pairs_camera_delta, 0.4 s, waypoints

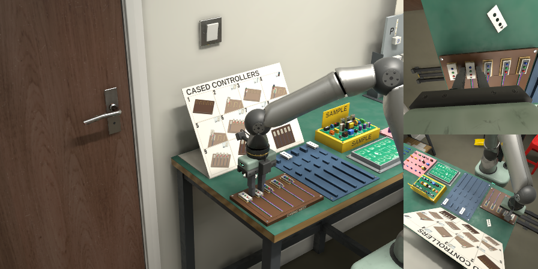R 164 164 1513, 3 89 46, 82 -28 50, 25. Camera 857, -2 -89 -45

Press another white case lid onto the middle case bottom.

position x=-1 y=-18 z=+4 rotation rx=-0.1 ry=-3.6 rz=-1.8 grip=+3
